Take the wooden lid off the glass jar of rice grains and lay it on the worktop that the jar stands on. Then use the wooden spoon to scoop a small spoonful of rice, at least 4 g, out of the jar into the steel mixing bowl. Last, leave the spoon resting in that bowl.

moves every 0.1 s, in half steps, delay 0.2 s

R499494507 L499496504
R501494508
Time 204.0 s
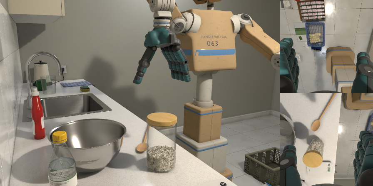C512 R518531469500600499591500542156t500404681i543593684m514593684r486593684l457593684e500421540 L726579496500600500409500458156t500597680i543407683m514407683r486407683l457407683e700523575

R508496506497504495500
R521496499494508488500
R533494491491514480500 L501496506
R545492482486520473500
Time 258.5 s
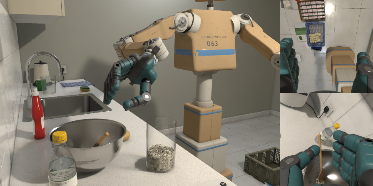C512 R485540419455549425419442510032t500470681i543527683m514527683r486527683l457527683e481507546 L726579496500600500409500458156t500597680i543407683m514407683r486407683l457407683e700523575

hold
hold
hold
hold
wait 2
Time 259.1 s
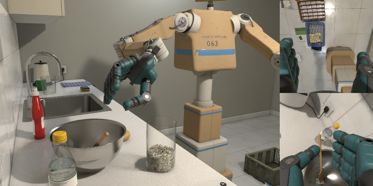C512 R485540419455549425419442510032t500470681i543527683m514527683r486527683l457527683e481507546 L726579496500600500409500458156t500597680i543407683m514407683r486407683l457407683e700523575

hold
hold
hold
hold
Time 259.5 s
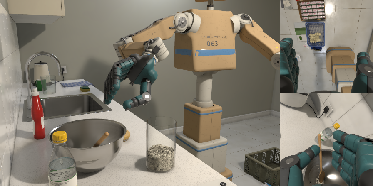C512 R485540419455549425419442510032t500470681i543527683m514527683r486527683l457527683e481507546 L726579496500600500409500458156t500597680i543407683m514407683r486407683l457407683e700523575

hold
hold
hold
hold
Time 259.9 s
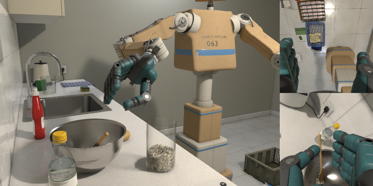C512 R485540419455549425419442510032t500470681i543527683m514527683r486527683l457527683e481507546 L726579496500600500409500458156t500597680i543407683m514407683r486407683l457407683e700523575

done
